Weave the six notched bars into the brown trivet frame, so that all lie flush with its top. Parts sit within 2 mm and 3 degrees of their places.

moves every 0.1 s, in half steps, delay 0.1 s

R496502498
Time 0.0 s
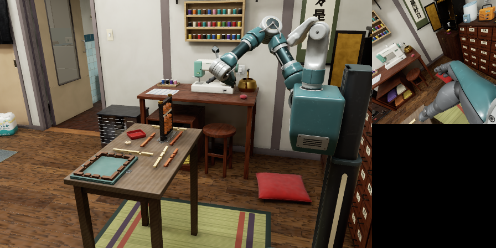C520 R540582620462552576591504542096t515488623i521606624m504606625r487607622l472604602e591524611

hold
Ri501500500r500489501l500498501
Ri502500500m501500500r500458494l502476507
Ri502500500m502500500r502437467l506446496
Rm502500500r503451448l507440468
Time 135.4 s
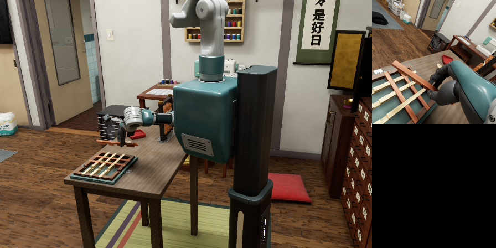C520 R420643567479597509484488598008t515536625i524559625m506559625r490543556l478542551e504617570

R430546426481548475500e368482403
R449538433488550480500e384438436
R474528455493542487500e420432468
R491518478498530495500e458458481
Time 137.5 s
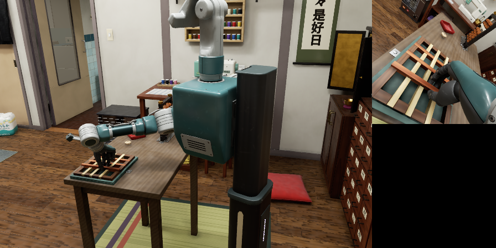C520 R407662550499600500526501597008t514536624i524559625m506559625r490543556l478542551e480611553

hold
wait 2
R501504498
R501500498
R501498498502502501500
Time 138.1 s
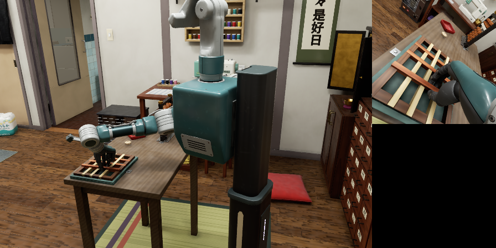C520 R407662550499600500526501597008t514536624i524559625m506559625r490543556l478542551e480611553

R501496498
R502494496502504501500
hold
hold
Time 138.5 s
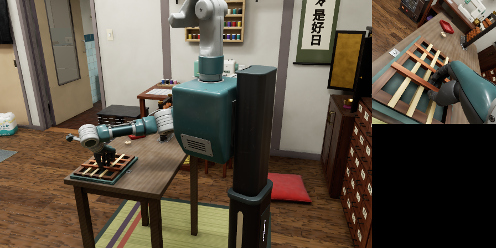C520 R407661550498600501527500596008t514536624i524559625m506559625r490543556l478542551e480610552

hold
R501500498501502498500
R501500498503504499500
R502504496
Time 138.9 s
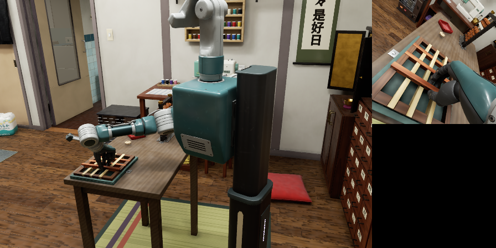C520 R407661550499600501529499596008t514536624i524559625m506559625r490543556l478542551e479610552

R502508496503502499500t502508498m500496498
R501510498
R501508498t502507498
Rt502506499i499497499m500497499r500500501l500500501
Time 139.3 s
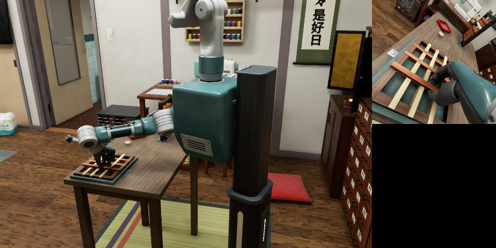C520 R407662550499600502530498595008t514536624i524559625m506559625r490543556l478542551e479611551

Rr500500502
Rt502507498l501499502
Rt502506498
hold
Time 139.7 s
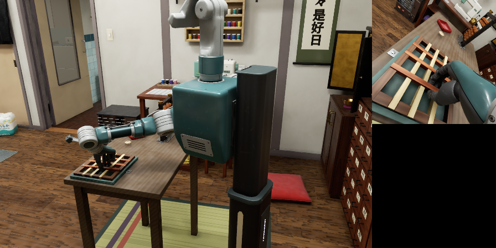C520 R407662550499600502530498595008t515535624i523559625m506559625r490543558l479541553e479611551

R501500498r500499500
R501498498
R501494498499502502500
R503492499
R503494499
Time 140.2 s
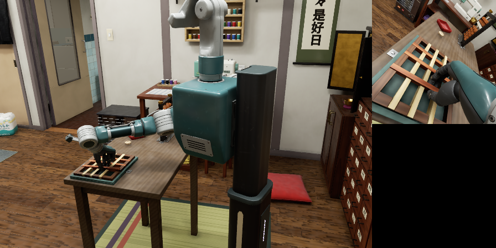C520 R408661550499600502530499595009t515535624i523559625m506559625r490542558l479541553e479611551

R501496498501500503500
hold
hold
R501500498
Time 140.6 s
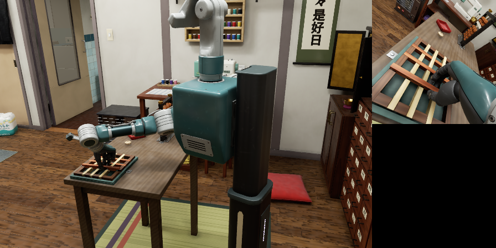C520 R408660550498600502530499595009t515535624i523559625m506559625r490542558l479541553e480611552

hold
Rt501507498
R502502496501500503500
R502504496502500505500
R504508497504500506500m500496498r500501499
R504510497
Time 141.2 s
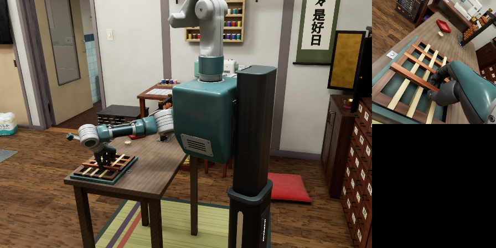C520 R408661550495600503531499595008t515535624i523559625m506559625r490542558l479541553e481612552

R503512499l500501499
R501512498t501508498
Rt501507498m499497499
Rt501508498
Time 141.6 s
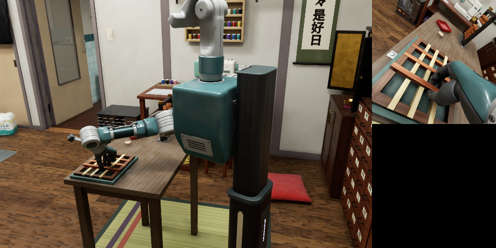C520 R408662550494600504530498595008t515535624i523559625m507558624r490543557l478542552e481612552

Ri500496499
Rt501509498m500496499r499500499
hold
R502502496l500500499
R502500496t501506498i499497499m500497499
Rt500502500i500499500m500499500l501500500
Rt500499500i500501500m500501500l500500501
Rt500499500i500501500
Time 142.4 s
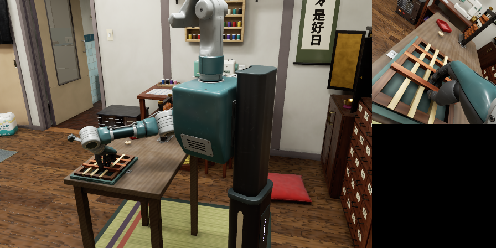C520 R408662550494600504530498595010t515534625i524560626m507560625r490543556l478542552e481612552

Rt500498500i500502500m500502500
Rt500498500i500502500m500502500
Rm500502500
Rm499502500
hold
